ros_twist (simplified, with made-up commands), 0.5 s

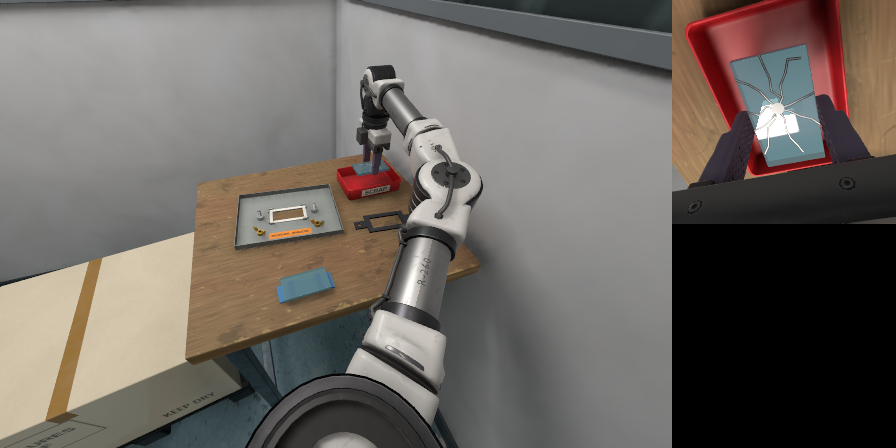R 916 -50 74, 0 0 -100, -93 -37 0, 53. Base. Head 4 45. Camera 251 6 486, 70 5 -71, 7 -100 0

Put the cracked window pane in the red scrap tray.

twist: {linear: {x: 0.005, y: 0.002, z: -0.050}, angular: {x: 0.00, y: 0.00, z: 0.02}}
gripper: {position: 0.047}
cmd_vel: {linear: {x: 0.000, y: 0.000}, angular: {z: 0.000}}
head: {pan: 0.00, tilt: 0.00}
